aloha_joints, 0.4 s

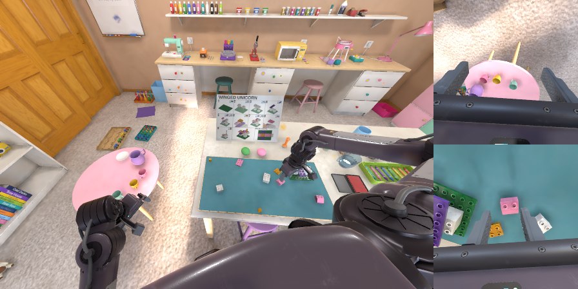R joints 59 88 -91 97 -58 -5 92, 336 -496 72, 0 0 -100, -10 99 0, 44. L joints -16 7 -11 131 12 -98 37, 395 185 157, 27 -3 -96, -56 81 -18, 110. Torso joints 783. Base. Head -22 48. Camera 126 -32 732, 62 -25 -74, -38 -93 0
[-0.282, 0.114, -0.185, 2.287, 0.205, -1.712, 0.639, 1.00, 1.024, 1.544, -1.582, 1.699, -1.019, -0.087, 1.601, 0.40, 0.783, 0.000, 0.000, 0.000, -0.386, 0.838]

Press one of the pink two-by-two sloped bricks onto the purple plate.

[-0.283, 0.115, -0.185, 2.288, 0.205, -1.711, 0.639, 1.00, 1.013, 1.539, -1.589, 1.707, -0.999, -0.087, 1.602, 0.40, 0.783, 0.000, 0.000, 0.000, -0.388, 0.839]
